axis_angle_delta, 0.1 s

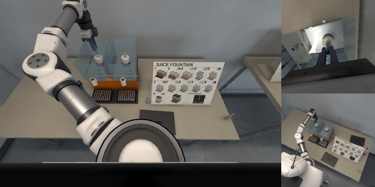R 832 277 301, 0 1 -100, 100 -1 0, 13. Base. Head 0 58. Camera 239 0 726, 53 0 -85, 0 -100 0

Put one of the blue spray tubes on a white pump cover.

position: 0.0 0.0 -1.3; gripper: 0.7
base: 0.0 0.0 0.0
head: 0.0 -0.1
